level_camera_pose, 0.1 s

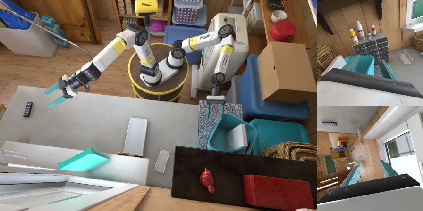R -558 788 372, -85 27 -45, 47 0 -88, 72. L 360 1023 349, -13 25 -96, -85 46 23, 72. Camera 1310, 0 92 39, 100 0 0
R360697343415527455547500412072 L590756337487525404415546523072

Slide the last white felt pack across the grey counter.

L577756336483524404423558528072
